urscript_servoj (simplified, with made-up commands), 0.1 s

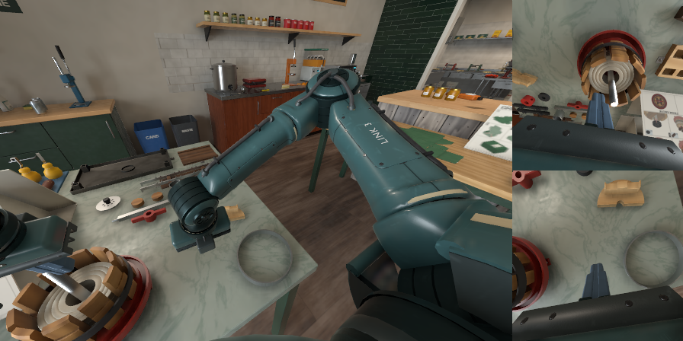R joints 112 23 -116 123 81 -69 106, 386 -65 135, 28 -2 -96, -9 -100 0, 0. L joints 118 50 -108 127 -90 77 71, 408 168 222, 29 -2 -96, 10 100 0, 0. Torso joints 402. Base. Camera 105 -45 528, 71 -42 -57, -51 -86 0
right: servoj([1.9521, 0.4034, -2.0271, 2.1526, 1.4108, -1.1983, 1.8452])
right: rq_move(255)
left: servoj([2.0554, 0.8690, -1.8766, 2.2153, -1.5670, 1.3457, 1.2336])
left: rq_move(255)
set_torso([0.402])
set_base([0.000, 0.000, 0.0000])

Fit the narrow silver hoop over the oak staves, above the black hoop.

right: servoj([1.9568, 0.6019, -2.0798, 2.2349, 1.4139, -1.1776, 1.6963])
left: servoj([1.9935, 0.6463, -1.8405, 2.1580, -1.5235, 1.3421, 1.4137])
set_base([0.000, 0.000, 0.0001])
